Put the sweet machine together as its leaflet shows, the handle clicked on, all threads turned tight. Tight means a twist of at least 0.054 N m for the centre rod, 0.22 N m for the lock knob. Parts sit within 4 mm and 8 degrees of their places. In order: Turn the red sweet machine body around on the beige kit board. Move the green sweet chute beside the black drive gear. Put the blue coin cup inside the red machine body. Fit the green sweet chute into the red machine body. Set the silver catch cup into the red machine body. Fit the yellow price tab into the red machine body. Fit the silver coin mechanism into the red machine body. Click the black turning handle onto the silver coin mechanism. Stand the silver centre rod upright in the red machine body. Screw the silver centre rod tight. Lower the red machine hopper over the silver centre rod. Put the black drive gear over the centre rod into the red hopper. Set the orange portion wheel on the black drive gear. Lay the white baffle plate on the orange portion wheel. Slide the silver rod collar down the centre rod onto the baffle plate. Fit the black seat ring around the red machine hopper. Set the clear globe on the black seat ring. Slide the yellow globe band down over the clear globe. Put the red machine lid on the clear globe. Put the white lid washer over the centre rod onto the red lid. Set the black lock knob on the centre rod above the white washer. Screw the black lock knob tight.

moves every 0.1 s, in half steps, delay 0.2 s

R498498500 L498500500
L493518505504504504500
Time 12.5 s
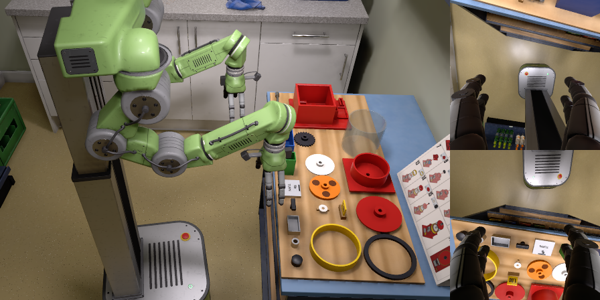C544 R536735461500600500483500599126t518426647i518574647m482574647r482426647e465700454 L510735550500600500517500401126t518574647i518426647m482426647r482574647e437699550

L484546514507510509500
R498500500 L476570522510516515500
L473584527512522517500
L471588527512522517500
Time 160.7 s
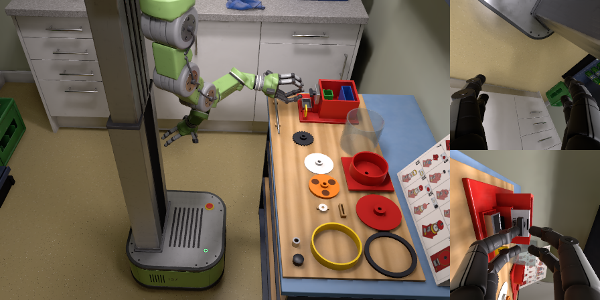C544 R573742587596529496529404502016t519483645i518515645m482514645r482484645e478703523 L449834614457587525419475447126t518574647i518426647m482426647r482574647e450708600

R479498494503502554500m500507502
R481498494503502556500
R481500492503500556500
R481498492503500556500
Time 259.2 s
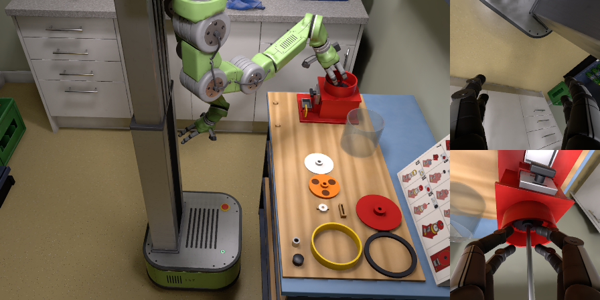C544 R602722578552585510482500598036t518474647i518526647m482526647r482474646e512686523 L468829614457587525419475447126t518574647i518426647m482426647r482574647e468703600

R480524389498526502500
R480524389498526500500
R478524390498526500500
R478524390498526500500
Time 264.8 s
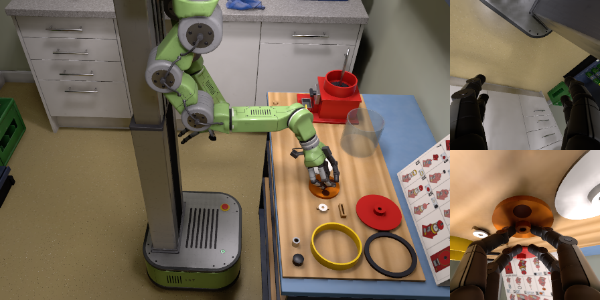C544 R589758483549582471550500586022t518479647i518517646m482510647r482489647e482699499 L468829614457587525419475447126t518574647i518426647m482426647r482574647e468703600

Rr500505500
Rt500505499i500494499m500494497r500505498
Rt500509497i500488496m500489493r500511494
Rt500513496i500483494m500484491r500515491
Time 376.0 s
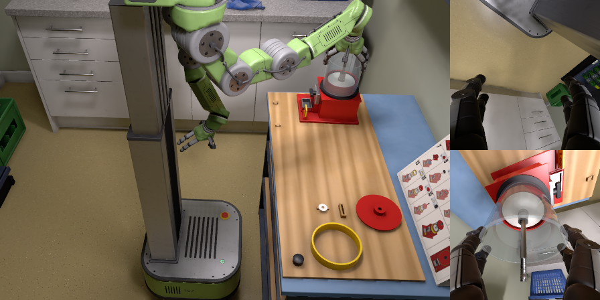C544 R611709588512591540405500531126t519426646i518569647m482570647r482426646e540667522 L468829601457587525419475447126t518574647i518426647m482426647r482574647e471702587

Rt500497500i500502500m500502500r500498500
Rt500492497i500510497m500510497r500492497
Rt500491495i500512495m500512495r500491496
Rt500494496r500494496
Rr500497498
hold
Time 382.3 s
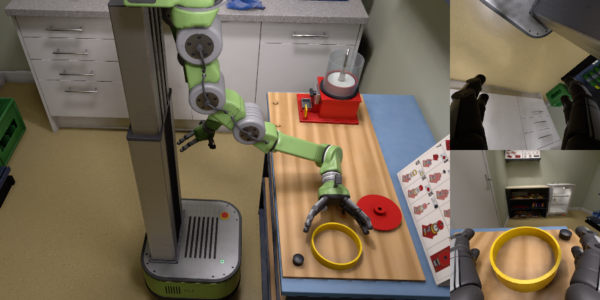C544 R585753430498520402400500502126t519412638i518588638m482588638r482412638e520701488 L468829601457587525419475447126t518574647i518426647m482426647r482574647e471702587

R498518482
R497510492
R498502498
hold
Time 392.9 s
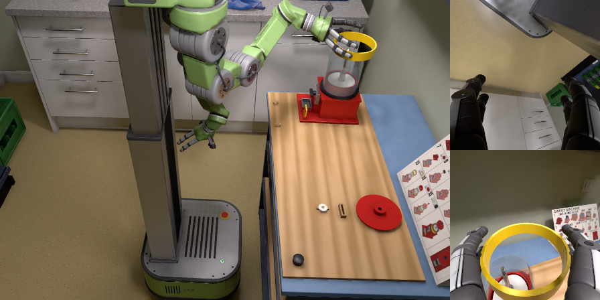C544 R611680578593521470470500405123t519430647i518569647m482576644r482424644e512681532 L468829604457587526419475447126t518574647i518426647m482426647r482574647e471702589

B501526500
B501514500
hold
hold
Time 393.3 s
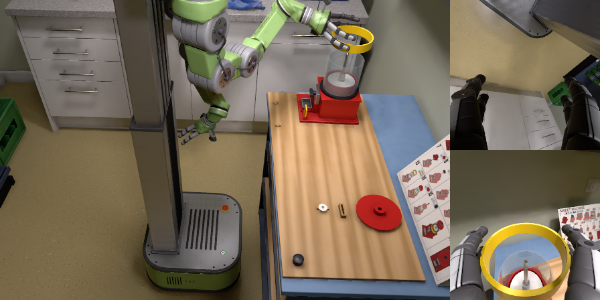C544 R611681592593520470470499405123t519430647i518569647m482576644r482424644e513681543 L469830615457587524419474448126t518574647i518426647m482426647r482574647e471702599

hold
hold
hold
hold
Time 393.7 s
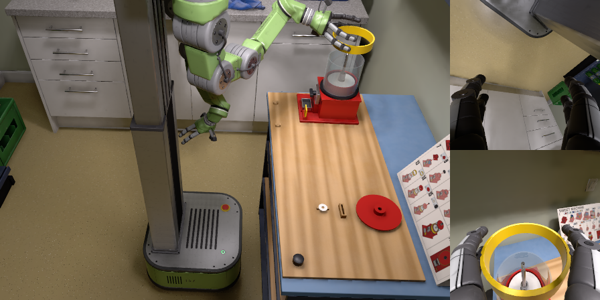C544 R611680586593521470469500405123t519430647i518569647m482576644r482424644e513681542 L469829612457587526419475447126t518574647i518426647m482426647r482574647e471702599

hold
hold
hold
hold
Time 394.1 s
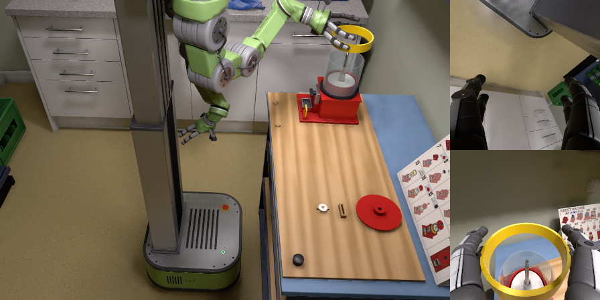C544 R611681589593520470469499405123t519430647i518569647m482576644r482424644e513681542 L469830614457587525419475448126t518574647i518426647m482426647r482574647e471702599

R498498496
hold
R496512502
R496528498
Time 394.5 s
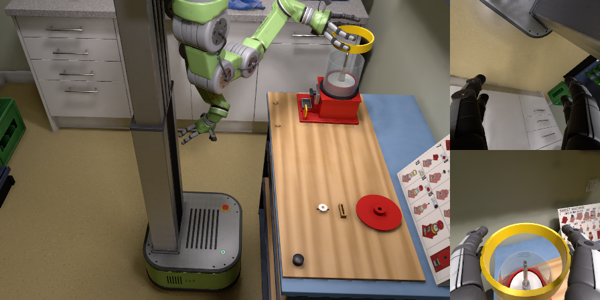C544 R611681588593521470469500405123t519430647i518569647m482576644r482424644e513681542 L469829613457587525419475447126t518574647i518426647m482426647r482574647e471702599

R495540494
R495542492
R495532494
R496520498
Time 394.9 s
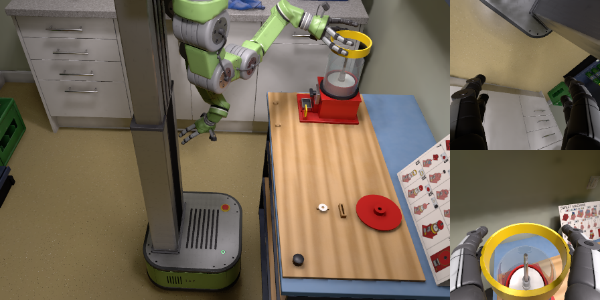C544 R611689588593520470469499405123t519430647i518569647m482576644r482424644e512683541 L469829613457587525419475447126t518574647i518426647m482426647r482574647e471702599

R498510500
R498508498
R498506498
R498504496
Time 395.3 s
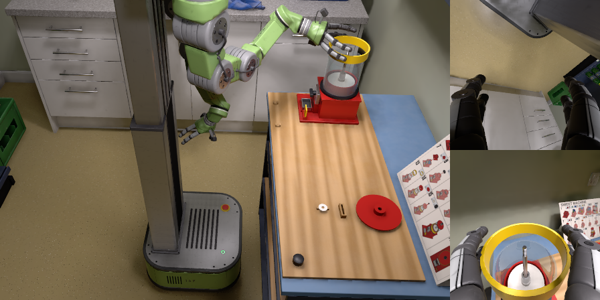C544 R610692588593520470469500405123t519430647i518569647m482576644r482424644e512684541 L469829613457587525419475448126t518574647i518426647m482426647r482574647e471702599

R500502496
R500502496
hold
hold
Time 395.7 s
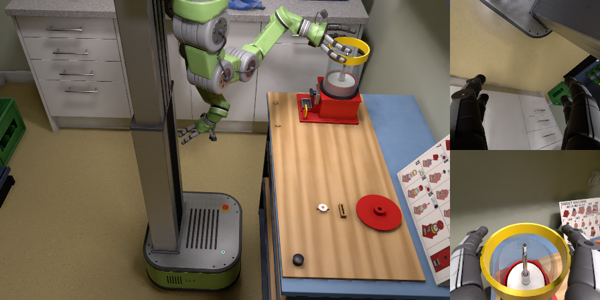C544 R611693588593520470469500405123t519430647i518569647m482576644r482424644e512684541 L469829613457587525419475447126t518574647i518426647m482426647r482574647e471702599

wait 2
R496510500502500500500
R496522502
R498526502
R498522500
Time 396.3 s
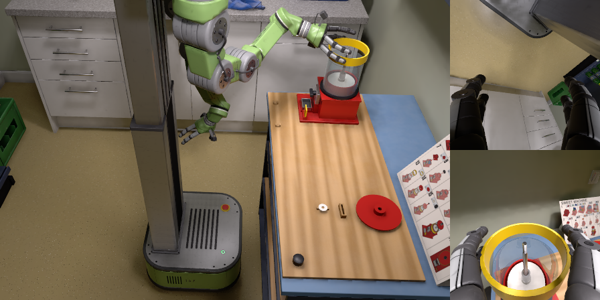C544 R610695588593521470469500405123t519430647i518569647m482576644r482424644e512685541 L469829613457587525419475447126t518574647i518426647m482426647r482574647e471702599

R498512498
hold
hold
hold
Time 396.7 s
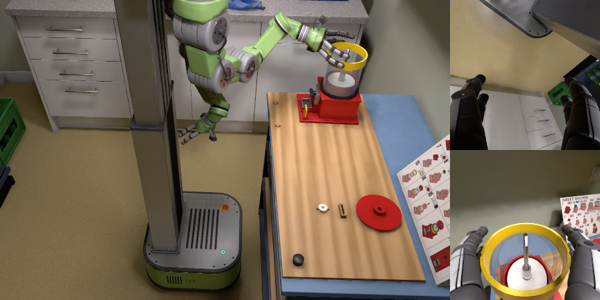C544 R610698589593521470469500405123t519430647i518569647m482576644r482424644e512685541 L469829613457587525419475448126t518574647i518426647m482426647r482574647e471702599

hold
R498508498t500494499i500506499m500457509r500543509
R498520498m500458509r500542509
R500524498m500459509r500541509
R500526498m500459509r500541509
R500538498r500540509
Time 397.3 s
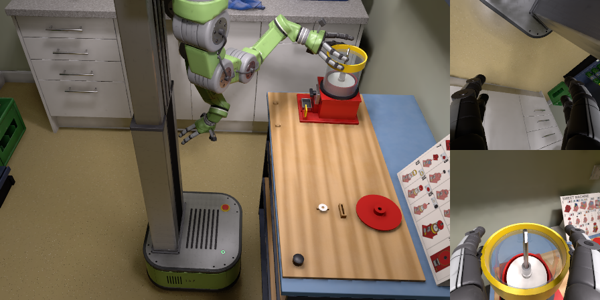C544 R610702589593521470469500405126t519424646i518575646m482576645r482424645e512686541 L469829613457587525419475448126t518574647i518426647m482426647r482574647e471702599

R500556496m500460509
R500566496
R500572498
R500572498
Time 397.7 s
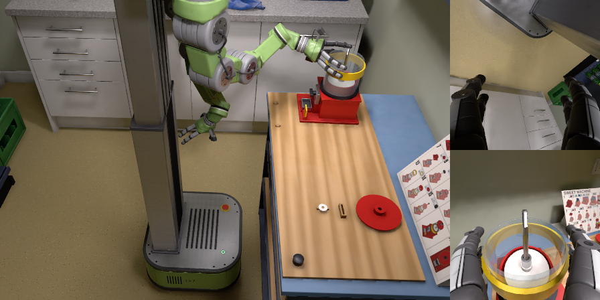C544 R611714588593521470469500405126t519424646i518576646m482577645r482424645e512688542 L469829613457587525419475448126t518574647i518426647m482426647r482574647e471702599

R502566498m500459509
R500548498
R500530498r500541508
R498512498
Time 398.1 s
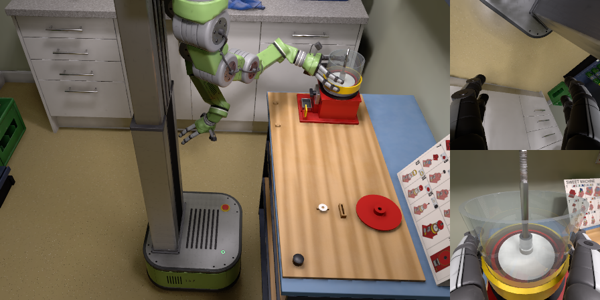C544 R611726588593520470469500405126t519424646i518576646m482576645r482424645e514688545 L469829613457587525419475448126t518574647i518426647m482426647r482574647e471702599

Rm500459508
R498498498
hold
hold
hold
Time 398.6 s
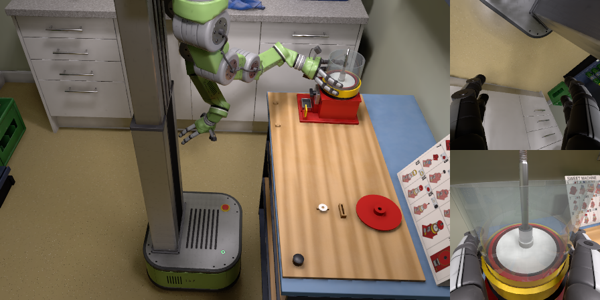C544 R611728589593521470469500405126t519424646i518576646m482576645r482424645e515688546 L469829613457587525419475448126t518574647i518426647m482426647r482574647e471702599

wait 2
Rr500542508
hold
R500500500
Rm500458508
R498498498
hold
Rt500497498i500504498m500463507r500538507
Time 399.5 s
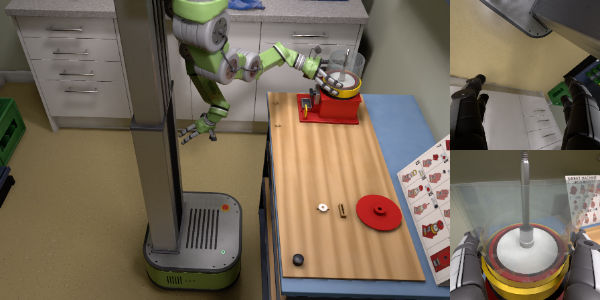C544 R611728589593521470469500405126t519424646i518576646m482576645r482424645e515688546 L469829613457587525419475448126t518574647i518426647m482426647r482574647e471702599

Rt500491493i500509494m500470505r500530505
Rt500487491i500514491m500479503r500522503
Rm500483502r500518502
Rm500486502r500515502
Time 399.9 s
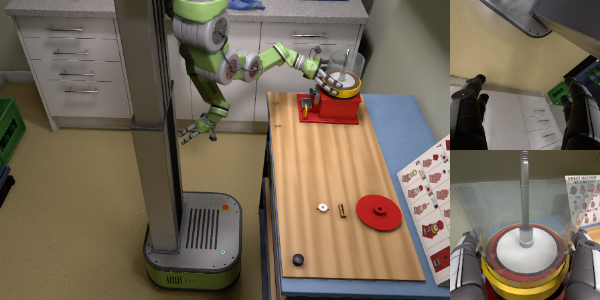C544 R611728589593521470469500405126t519416640i518583641m482576644r482424644e515688546 L469829613457587525419475447126t518574647i518426647m482426647r482574647e471702599

Rm500489502r500512502
Rm500491502r500509502
Rm500494502r500506502
Rm500496502r500503502
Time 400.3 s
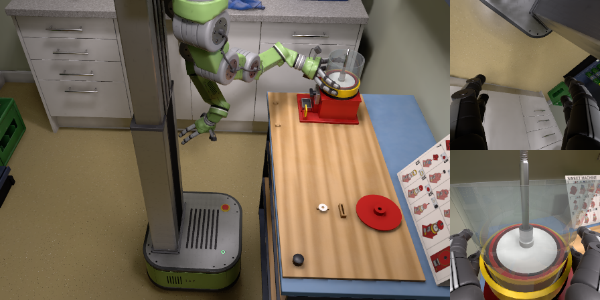C544 R611728589593521470469500405126t519410637i518590637m482577642r482424642e515688546 L469829613457587525419475448126t518574647i518426647m482426647r482574647e471702599

Rm500499501r500501501
Rm500501500r500499500
Rm500503499r500497499
Rm500505498r500494498
Rm500508497r500492497
Rm500509496r500491496
Rm500507496r500493496
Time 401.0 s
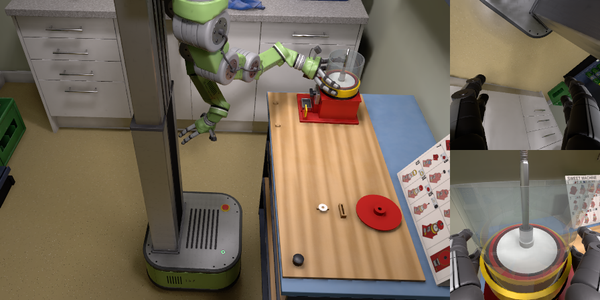C544 R611728589593521470469500405126t519410637i518590637m482581641r482419641e515688546 L469829613457587525419475448126t518574647i518426647m482426647r482574647e471702599

hold
hold
hold
R478494504
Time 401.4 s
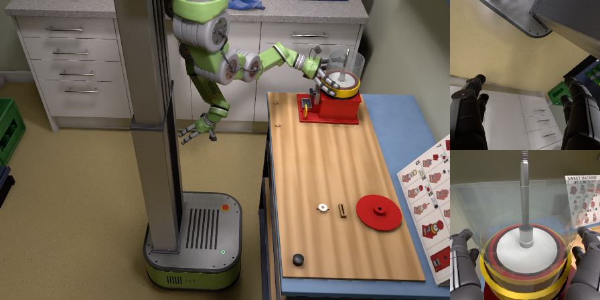C544 R611728589593521470469500405126t519410637i518590637m482589637r482411637e515688546 L469829613457587525419475448126t518574647i518426647m482426647r482574647e471702599

R459488512
R449480515
R453466512504500500500
R464438505518502502500
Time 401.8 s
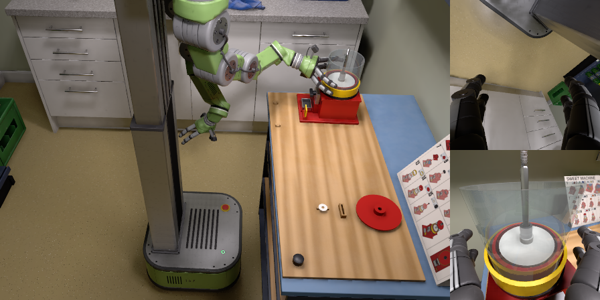C544 R605726591593521470470500405126t519410637i518590637m482590636r482410636e511689545 L469829613457587525419475447126t518574647i518426647m482426647r482574647e471702599

R482412498533504505500
R493394493541506508500
R501388486543508510500t500504503i500497503m500499502r500502502
R506388473543510510500t500509506i500491506m500493505r500508506
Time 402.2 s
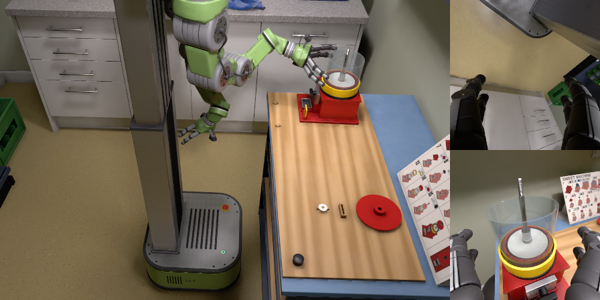C544 R600712592592528473468515406126t519410637i518590637m482590636r482410636e507689539 L469829613457587525419475447126t518574647i518426647m482426647r482574647e471702599

R508396457543512510500t500512508i500487509m500489508r500512508
R512414433543512510500t500512507i500486508m500487508r500513508
R516434410543514510500t500509505i500487506m500488507r500513506
R520456394541516512500t500507502i500486502m500487503r500512503
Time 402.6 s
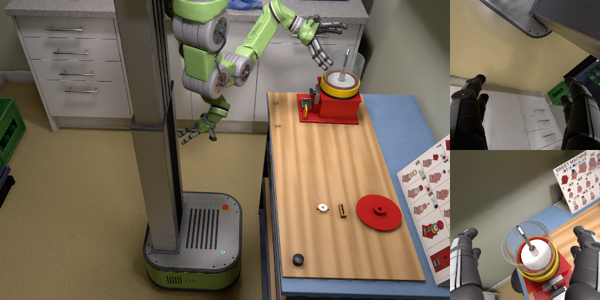C544 R601689583587545479459543420126t519422644i518579644m482581643r482420643e508685534 L469829613457587525419475448126t518574647i518426647m482426647r482574647e471702599

R522474388539518512500t500506501i500488501m500488502r500511502
R522494388539518512500t500505500i500489499m500489500r500512500
R520504390539520514500t500504500i500489500m500488500r500512500e503508449
R520514390537520515500t500505500i500489500m500488500r500511500e504508451
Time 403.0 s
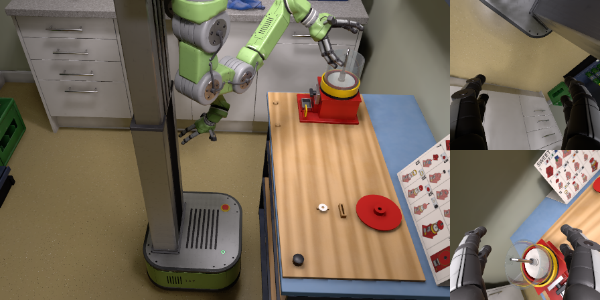C544 R605683564581556484447558438119t519430647i518565647m482567647r482433647e509685522 L469829613457587525419475447126t518574647i518426647m482426647r482574647e471702599

R520522390537522515500t500510500i500488500m500488500r500512500e504506453
R520532392536522517500t500510500i500488500m500488500r500512500
R521538396536524517500t500510500i500488500m500488500r500512500
R521544400534524517500t500509500i500488500m500488500r500512500
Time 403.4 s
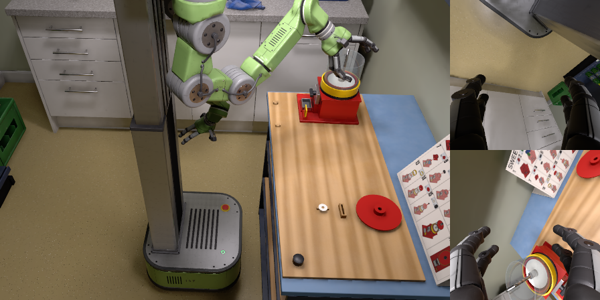C544 R610688538571570492431566468093t519441647i518549647m482551647r482449647e509686512 L469829613457587525419475447126t518574647i518426647m482426647r482574647e471702599

R519552400534526519500t500509500i500488500m500488500r500512500
R519556402532528519500t500510500i500489500m500488500r500512500
R518558406530528519500t500510500i500495500m500495500r500505500
R518560408528528520500t500510500i500495500m500495500r500505500
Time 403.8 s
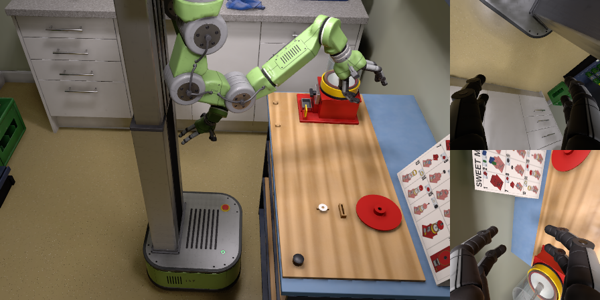C544 R614699517560580499420560498068t519452647i518536647m482538647r482463647e511686504 L469829613457587525419475447126t518574647i518426647m482426647r482574647e471702599

R518564408528528520500t500510500m500496500r500503500
R518564408528530520500t500504500i500499500m500499500r500502500
R516564410526530522500t500510498i500484496m500483496r500517496
R516562410524530522500t500502500i500499500m500499500r500501500
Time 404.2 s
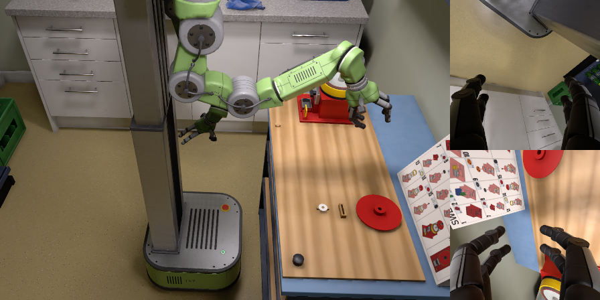C544 R618713498547588505414544527053t519463647i518532647m482533647r482467647e517685498 L469829613457587525419475447126t518574647i518426647m482426647r482574647e471702599

R518562410522532522500t500502500i500499500m500499500r500501500
R518564410520532524500t500501501i500507502m500507502r500493502
R518564410520532524500
R518564410518534524500r500498500
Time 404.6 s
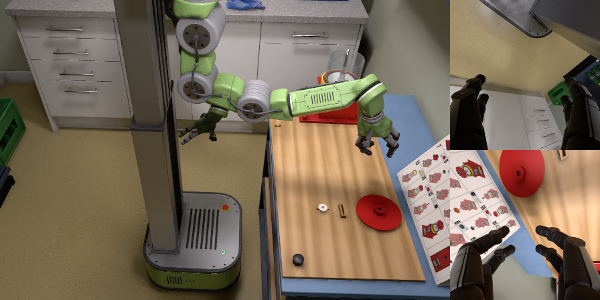C544 R622725481535593511417525549046t519466647i518528646m482529646r482472646e528682489 L469829613457587525419475447126t518574647i518426647m482426647r482574647e471702599

R516562412516532525500
R512554431510524517500
R510546453503514510500
R504532480
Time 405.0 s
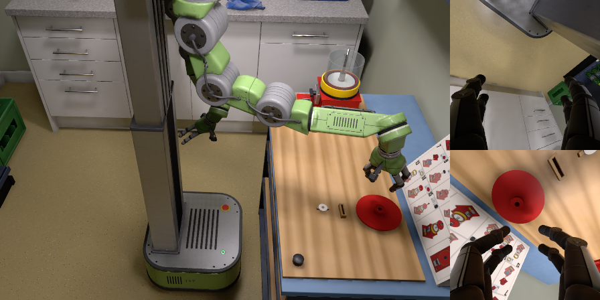C544 R626740462520596519429501570046t519468647i518531647m482531647r482469647e541675478 L469829613457587525419475447126t518574647i518426647m482426647r482574647e471702599

R502514496
R498508504
R500506504
R498506504500500500500
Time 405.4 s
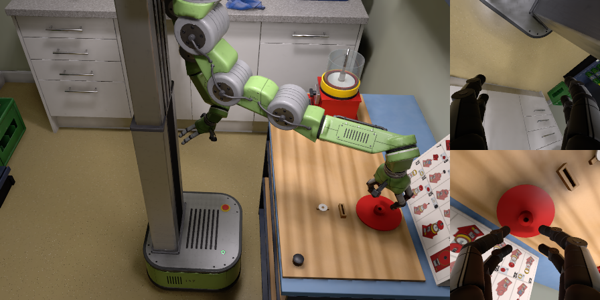C544 R627745458519597518431500572046t519468647i518531647m482531647r482469646e544675476 L469829613457587525419475447126t518574647i518426647m482426647r482574647e471702599

R500504502
hold
R498500500
hold
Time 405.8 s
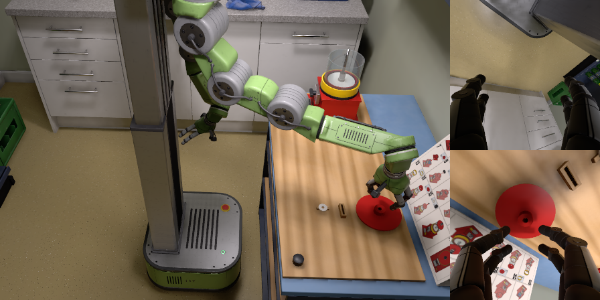C544 R627747459518597518431500572046t519468647i518531647m482531647r482469646e544675476 L469829613457587525419475447126t518574647i518426647m482426647r482574647e471702599

R498500502
hold
hold
hold
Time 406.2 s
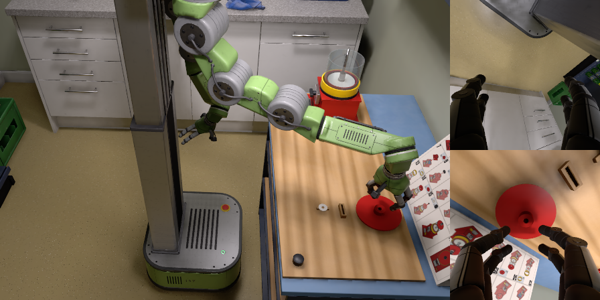C544 R627747459519597518431500572046t519468647i518531647m482531647r482469646e544675476 L469829613457587525419475447126t518574647i518426647m482426647r482574647e471702599

hold
hold
R496496502
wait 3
R498516504
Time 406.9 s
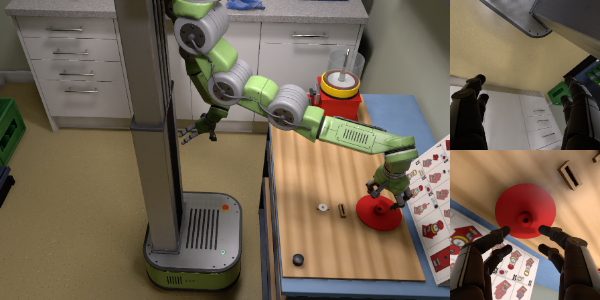C544 R627747459519597518431500572046t519468647i518531647m482531647r482469646e544675476 L469829613457587525419475447126t518574647i518426647m482426647r482574647e471702599

R499534508
R501544510
R503540508
R500532504
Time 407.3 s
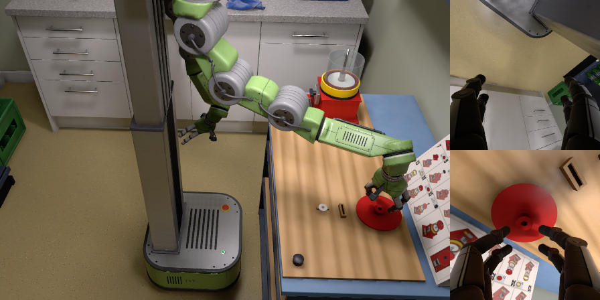C544 R627754461518597518430500572046t519468647i518531647m482531647r482469646e545676476 L469829613457587525419475447126t518574647i518426647m482426647r482574647e471702599

R500522502
R498512502
hold
hold
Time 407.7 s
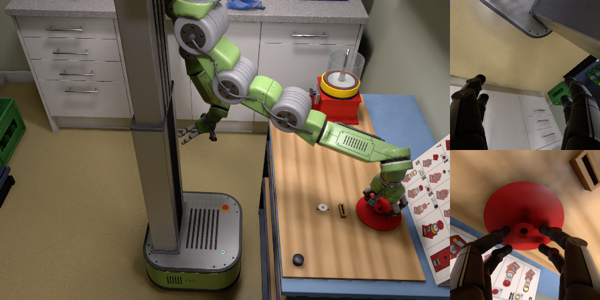C544 R628758461518597518431500572046t519468647i518531647m482531647r482469646e546677476 L469829613457587525419475447126t518574647i518426647m482426647r482574647e471702599

Rt500503500i500497500m500497500r500503500
Rt500506500i500495500m500494500r500505500
Ri500494500
Rt500506500i500494500m500494500r500505500
Rt500506500i500494500m500494500r500505500
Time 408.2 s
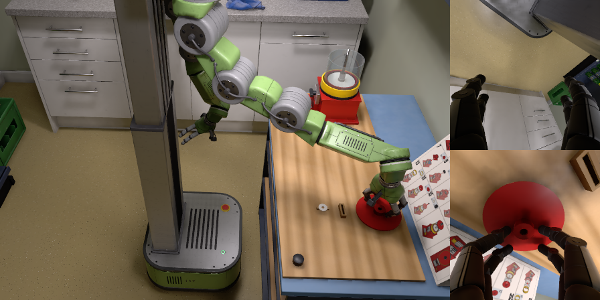C544 R627758461519597518431500572040t519472647i518528647m482528647r482472646e546677476 L469829613457587525419475447126t518574647i518426647m482426647r482574647e471702599

Rt500501500i500494500m500494500r500505500
Ri500494500m500494500r500505501
Ri500499499m500494499r500505500
Rm500494500r500505500
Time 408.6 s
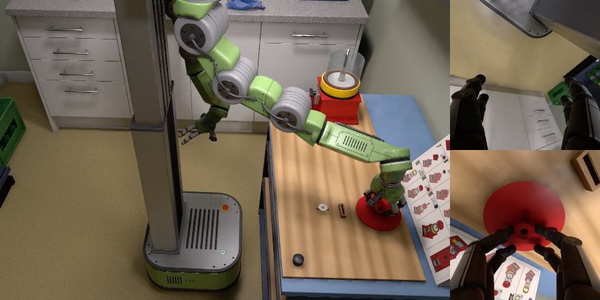C544 R627758461519597518431500572032t519475647i518523647m482521647r482478647e546677476 L469829613457587525419475447126t518574647i518426647m482426647r482574647e471702599

Rm500495500r500506500
Rm500495500r500505500
Rm500495500r500505500
Ri500500501m500495500r500506500
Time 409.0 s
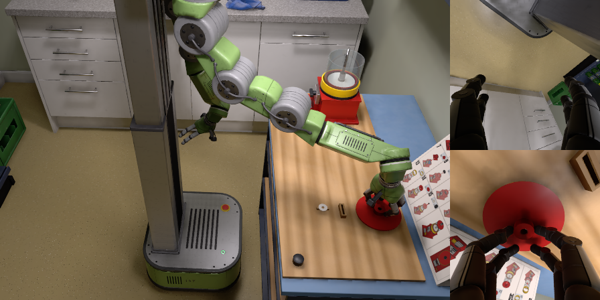C544 R627759461519597518431500572032t519475647i518523646m482515647r482484647e546677476 L469829613457587525419475447126t518574647i518426647m482426647r482574647e471702599

Rm500495500r500506500
Rm500495500r500506500
Rm500495500r500506500
Rt500502499i500498499r500504499
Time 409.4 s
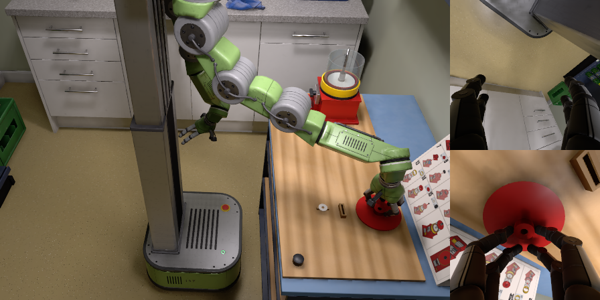C544 R627758461519597518431500572033t519475647i518523647m482509647r482490647e546677476 L469829613457587525419475447126t518574647i518426647m482426647r482574647e471702599

Rt500507498i500491497m500494497r500507497
Rt500510497i500485495m500489494r500511494
Ri500487497m500490495r500509495
Rt500507498i500490497m500493496r500507496
hold
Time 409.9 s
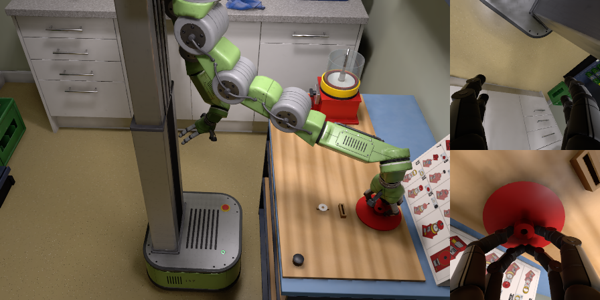C544 R627759461519597518431500572029t519476646i518522647m482506646r482494645e546677476 L469829613457587525419475447126t518574647i518426647m482426647r482574647e471702599

hold
R498494500
R500490500
R500488500
R498484502
R496472502
R498456504
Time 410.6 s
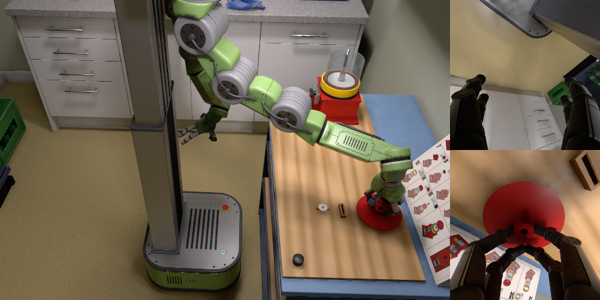C544 R628757461519597518431500572029t519476646i518522647m482506645r482494645e546677476 L469829613457587525419475447126t518574647i518426647m482426647r482574647e471702599

R498442518t500508497i500489496m500491496r500508496
R495434535t500510497i500486496m500489495r500510495
R493432551500498500500t500511497i500484495m500488494r500512494
R492430563500496500500t500512496i500483494m500486493r500514493
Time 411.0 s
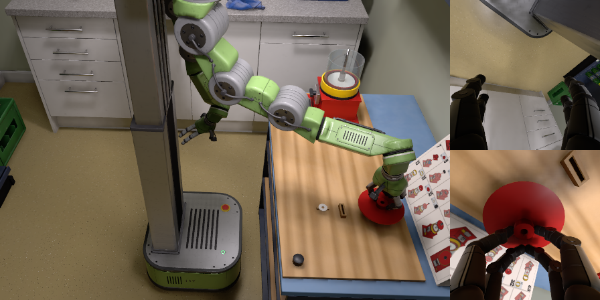C544 R627748463519597518431500572029t519476646i518522646m482506645r482494645e543676479 L469829613457587525419475447126t518574647i518426647m482426647r482574647e471702599

R492432571500494500500t500514496i500481493m500484492r500516492
R493432575t500514495i500480492m500483491
R491434577502496502500
R491434577502494502500
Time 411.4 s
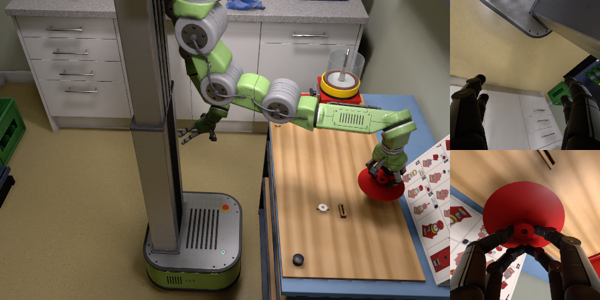C544 R626734476519597518429501570028t519477646i518521646m482505645r482494645e539674486 L469829613457587525419475447126t518574647i518426647m482426647r482574647e471702599

R491434575500494502500
R491434575500494502500
R491434575
R493434577502496500500
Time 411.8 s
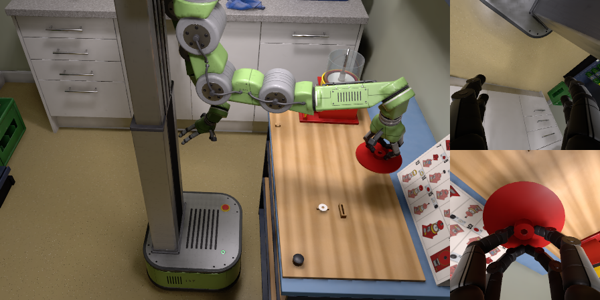C544 R624718494518597518426501568028t519477646i518521646m482505645r482494645e537670492 L469829613457587525419475447126t518574647i518426647m482426647r482574647e471702599

R493434575502494500500
R491434575
R491434575500496500500
R491436577500494500500
